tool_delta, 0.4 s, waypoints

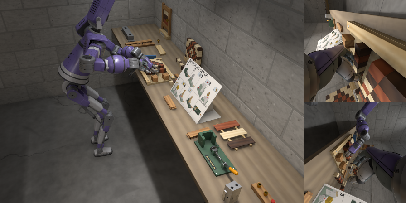R -26 941 1660, 74 62 26, -34 0 94, 44, tips 15 17 125, 24 76 125, 6 76 125, -10 40 66. L 33 1095 1941, 73 60 33, -30 -16 94, 38, tips 15 -20 125, 24 -73 126, 6 -73 126, -10 -42 59. Base. Camera 1966, 0 59 81, 100 0 0

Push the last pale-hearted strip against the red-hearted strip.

R501500500500500500499t500500500i500499500m500501501r500500499 L494522497491500509505t500502500i500497500m500497500r500502506 B500500500
